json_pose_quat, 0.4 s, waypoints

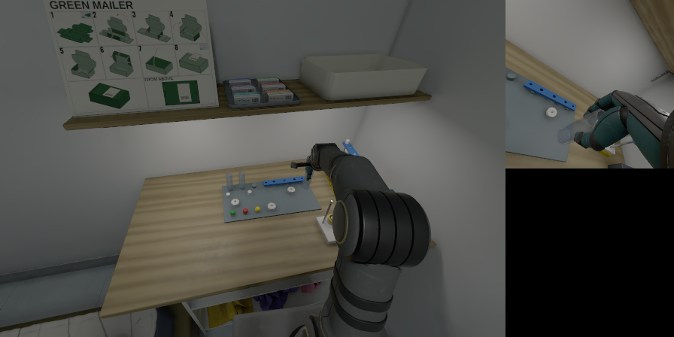R 556 -119 215, 7 -2 -100, 94 -32 7, 25, tips 13 19 104, 17 56 105, 3 57 106. Base. Camera 24 150 710, 76 -8 -64, -10 -99 0
{"arm": {"position": [0.556, -0.119, 0.215], "rotation": [0.029, 0.812, 0.582, 0.024], "gripper": 0.025, "thumb": [0.013, 0.019, 0.104], "index": [0.017, 0.056, 0.105], "middle": [0.003, 0.057, 0.106]}, "base": [0.000, 0.000, 0.000]}

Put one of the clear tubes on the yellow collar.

{"arm": {"position": [0.487, -0.205, 0.248], "rotation": [0.030, 0.852, 0.523, 0.019], "gripper": 0.010, "thumb": [0.012, 0.029, 0.102], "index": [0.017, 0.051, 0.104], "middle": [0.004, 0.052, 0.104]}}
